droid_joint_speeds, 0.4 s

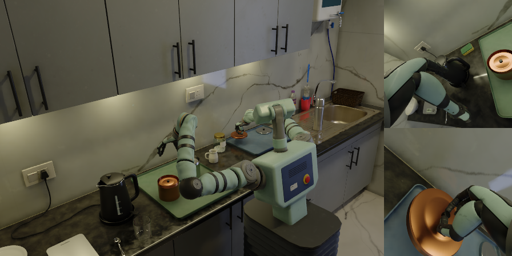R joints 86 60 -76 49 96 -53 37, 727 -412 68, 6 -1 -100, 99 -16 6, 3, tips 15 26 91, 15 47 92, 5 37 56. L joints 150 119 -91 121 144 -139 108, 346 429 350, 0 0 -100, -87 -50 0, 81, tips 13 10 103, 18 -89 104, 3 -90 105. Torso joints 201. Base. Camera -806 1177 1060, 73 -56 -39, -62 -78 -5

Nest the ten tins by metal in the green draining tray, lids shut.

[0.33, 0.21, 0.00, 0.39, 0.28, -0.36, -0.05, 1.00, 0.000, 0.000, 0.000, 0.000, 0.000, 0.000, 0.000, 0.000, -0.004, 0.00, 0.00, 0.00, 0.00, 0.00, 0.00, 0.00, 0.00, 0.000, 0.000, 0.000, 0.000, 0.000, 0.000, 0.000, 0.000, 0.000, 0.000, 0.000, 0.000, 0.000]
